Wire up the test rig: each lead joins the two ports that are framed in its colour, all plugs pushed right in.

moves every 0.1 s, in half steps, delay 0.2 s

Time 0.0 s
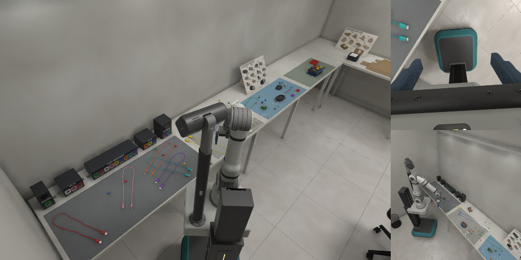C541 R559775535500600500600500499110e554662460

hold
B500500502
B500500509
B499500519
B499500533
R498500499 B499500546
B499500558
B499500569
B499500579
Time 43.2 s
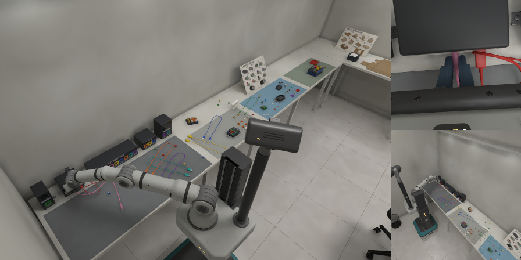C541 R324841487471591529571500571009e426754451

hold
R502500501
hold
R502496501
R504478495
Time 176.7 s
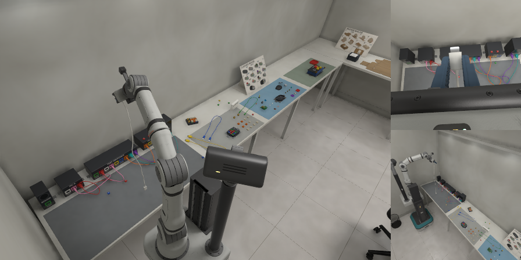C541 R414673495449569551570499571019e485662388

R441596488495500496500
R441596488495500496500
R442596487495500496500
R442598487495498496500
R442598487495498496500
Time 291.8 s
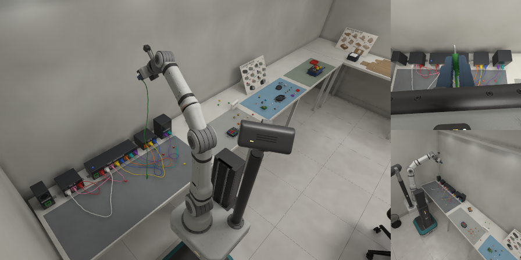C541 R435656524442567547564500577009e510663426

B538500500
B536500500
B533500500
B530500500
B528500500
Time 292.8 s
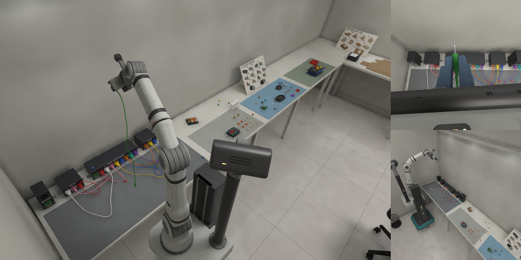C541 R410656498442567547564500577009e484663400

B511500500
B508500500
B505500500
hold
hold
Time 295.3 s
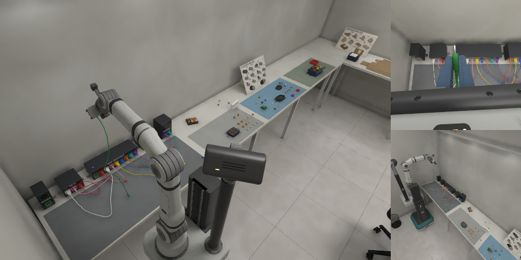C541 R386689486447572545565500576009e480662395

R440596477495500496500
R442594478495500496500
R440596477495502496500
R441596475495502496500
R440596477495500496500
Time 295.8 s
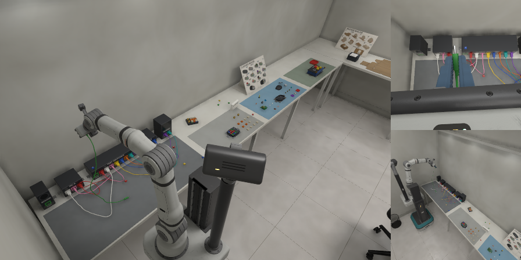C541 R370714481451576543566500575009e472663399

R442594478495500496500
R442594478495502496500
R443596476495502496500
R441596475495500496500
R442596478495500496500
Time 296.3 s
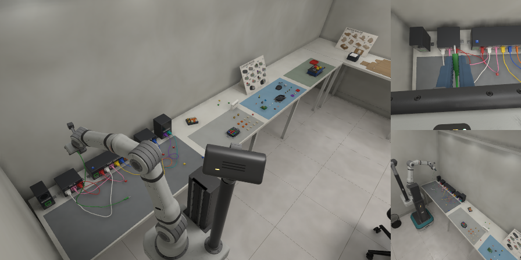C541 R354741474456580540567500574009e455668407

R442596478495500496500
R442596478495502496500
R440594477495502496500
R440594477495500496500
R440596477495500496500
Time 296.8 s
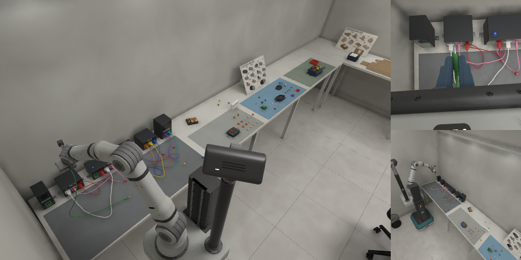C541 R338766468460584537568500573009e436678413

R443596476495502496500
R443596476495502496500
R442594478495502496500
R442596478495500496500
R442596478495500497500
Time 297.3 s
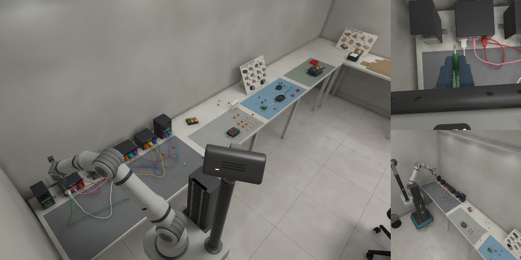C541 R325789463464587535569500572009e420689415

R443594476495500497500
R446592479495502496500
R449590481
R456586486496500498500
R465580490496500498500
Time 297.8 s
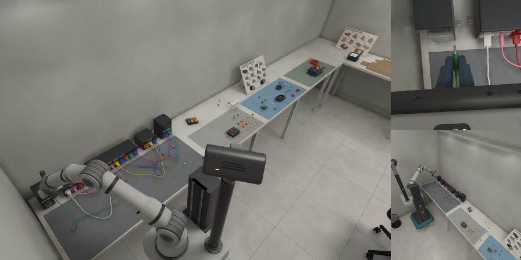C541 R308816456469590531570500571009e400715417

R473574496
R478568499
R486558502500500500500
R494546504
R498528504
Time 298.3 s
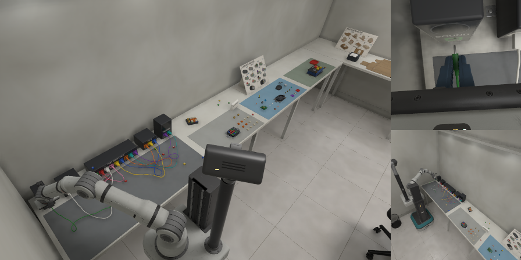C541 R300836455470591529570500571009e392732418

hold
hold
R500498500
hold
R497500501
R496502505
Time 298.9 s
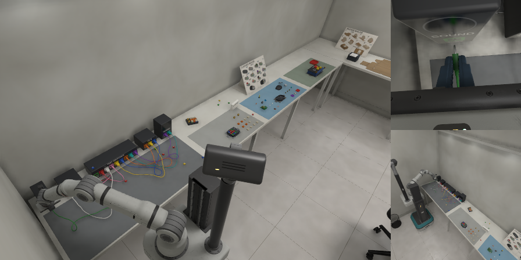C541 R299841455470591529570500571009e391735418

R495502506
R495500506
R495498506
R495500506
R492500507
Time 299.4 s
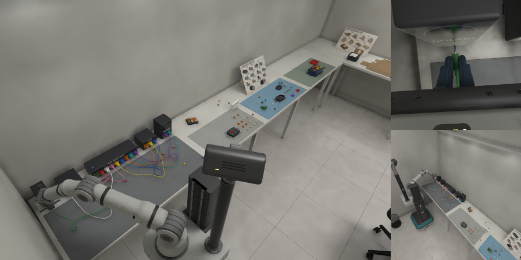C541 R298841457470591529570500571009e391737419

R492500507502500501500
hold
hold
R492500507501500503500
R489500510
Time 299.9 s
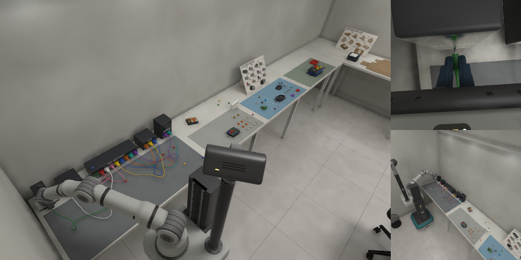C541 R297841458470591530570500571009e391739419

R487500514
R487500514501500503500
R484500517503500503500
R480502519505500504500
R480502519
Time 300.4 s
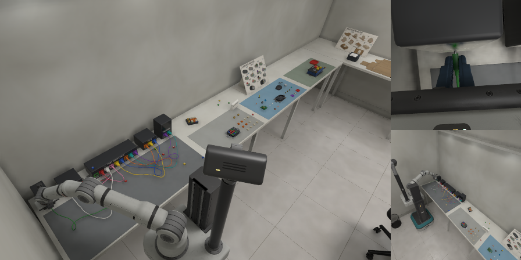C541 R296841459470591529570500571009e390741420

R487502514
R491500509
R497498503499500502500
hold
hold
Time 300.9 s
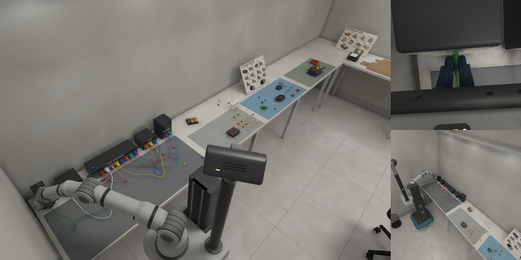C541 R295841459470591530570500571009e390742420

hold
R499498502
R500498500500500500510
hold
hold
hold
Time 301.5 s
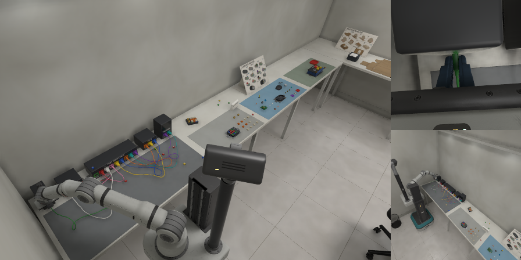C541 R295841459470591529570500571010e390741420

R500496500
R503478497
R511456494
R533444495500510500500
R557450500500524500500
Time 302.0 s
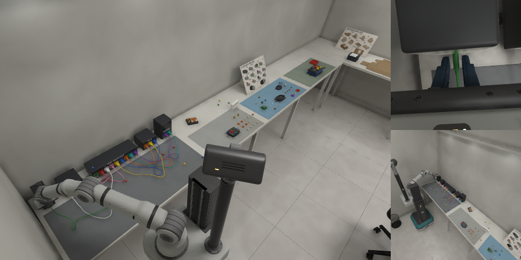C541 R296838459470591530571500571019e390740420

R584466508500540500500
R602484514500550500503
R611496518500554500500
R614502520498556499504
R614504520499556497500
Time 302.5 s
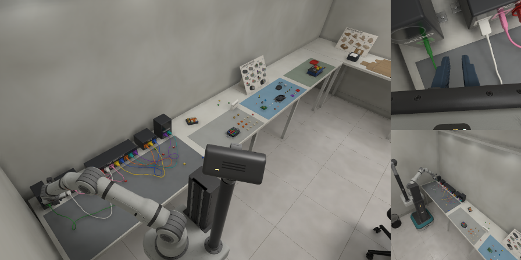C541 R318829461481590538590501543022e398718418

R614506520501556498500
R614506520501558498500
R615506518500558500503
R613504517500556500500
R614504515498556499500
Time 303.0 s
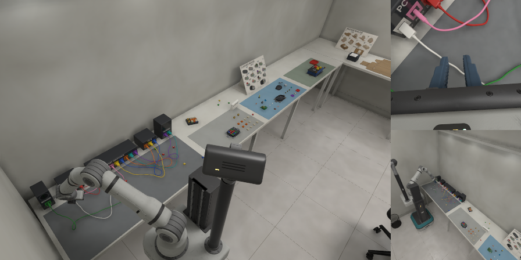C541 R347830466502591542600501494026e405709421

R614504515498558499500
R614504515501558498500
R614506515501556498500
R612504514498556499504
R608504515498554499500
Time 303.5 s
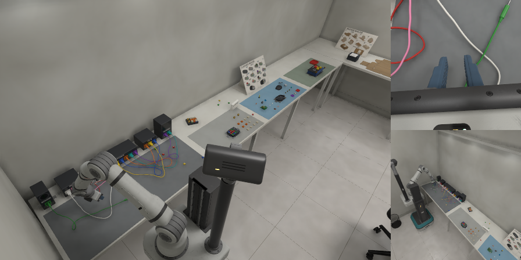C541 R377832470522591536584501446026e412703426

R600504513501550498500
R580504508501540498500
R557502504500528500500
R530500503500516500500
hold
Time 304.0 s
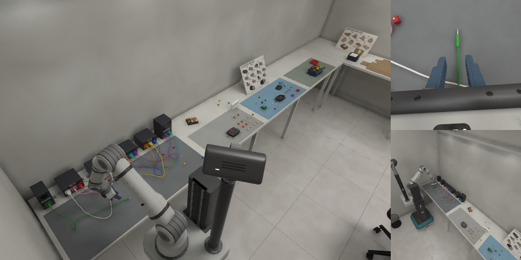C541 R399833473534591525558500419030e418700433

R500500500
hold
R502502501500498500497
R506516507
R512534512500498500496
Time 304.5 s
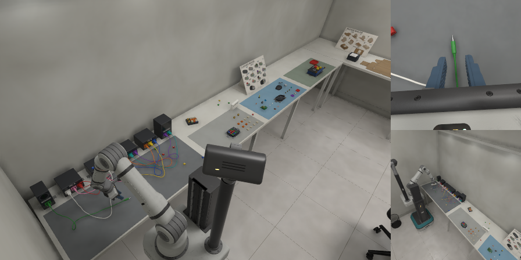C541 R401833473535591523555500416027e420699434

R520552518498498499500
R523560522
R518558517500498500500
R511548510
R505530503
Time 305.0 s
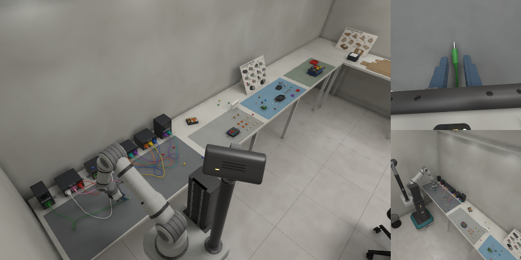C541 R405844477535591523556499417023e417706440

R502516501
R500506500
hold
R500504500500500500477
hold
hold
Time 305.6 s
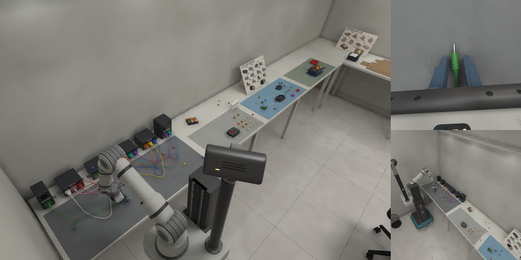C541 R406849478535591524556500417023e415711443

hold
hold
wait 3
R493480506500494500500
R482458511500486500500
R460438524500468500500
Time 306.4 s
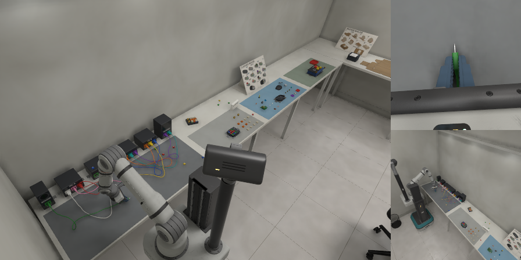C541 R406849478535591524556500417009e416710442

R442434535500452500500
R429436544500442500500
R424442546500436500500
R422448545500434500500
R424456544500434500500
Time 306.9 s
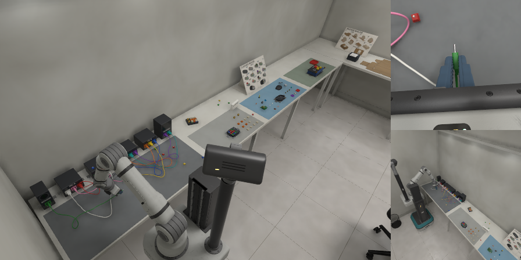C541 R393834486524591535583500444009e420701437

R429466544500434500500
R434474542500434500500
R438484540500434500500
R442492539500434500500
R446504537499434502500
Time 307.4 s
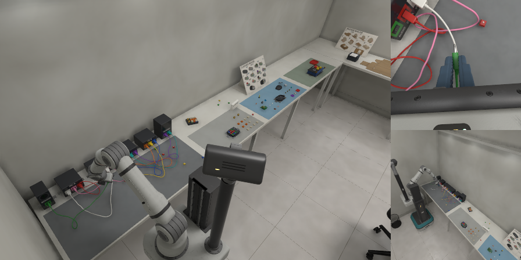C541 R376825496503591542600499494009e421700438

R451510535499436502500
R456518533502442501500
R461524528502448501500
R464532525500454500500
R469546523500464500500
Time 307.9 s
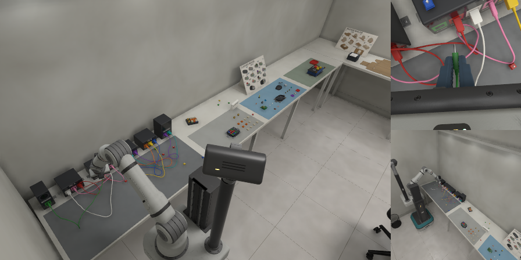C541 R363826505480591536588500548009e422704444

R476556518500474500500
R486556511502486501500
R493542506
R497522501
hold
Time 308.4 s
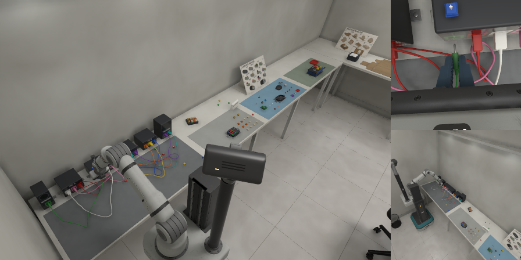C541 R355838510470591530571500571009e419716451

hold
hold
hold
R497500503
R495500506
R494502508498498499500
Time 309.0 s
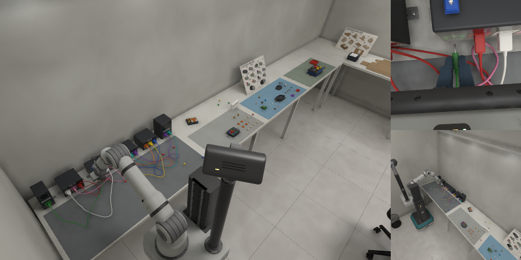C541 R355841511470591530571500571009e418718452

R494500508
R492500507500500500500
R493498506
R493500506
R495500506
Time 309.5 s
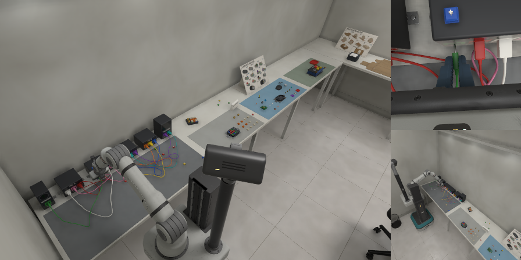C541 R353841513470591529570500571009e418720453

R495500506502500501500
hold
hold
R492500507
R489500510
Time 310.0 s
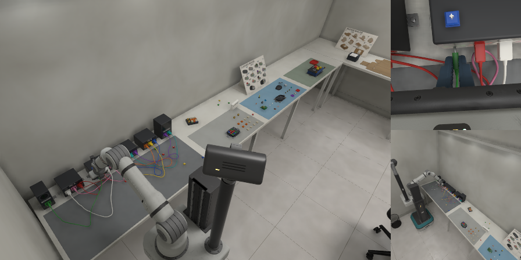C541 R353841513471591529570500571009e417721453

R487500514503500503500
R488502512
R484502517503500503500
R479504521505500504500
hold
